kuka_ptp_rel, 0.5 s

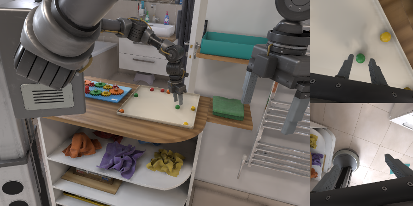R joints -30 137 33 101 -74 37 132, 477 -437 413, 0 0 -100, 0 -100 0, 110. L joints 82 32 -108 75 -60 -13 -33, 633 320 50, 23 7 -97, 26 -97 0, 38. Torso joints 791. Base. Camera 140 -755 619, 28 85 -45, 96 -28 6

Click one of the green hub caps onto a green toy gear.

R: PTP_REL {A1 -0.13, A2 0.07, A3 -0.04, A4 -0.21, A5 0.03, A6 0.04, A7 -0.13}
L: PTP_REL {A1 -1.16, A2 -0.66, A3 -0.27, A4 -1.55, A5 1.20, A6 -0.05, A7 -0.78}
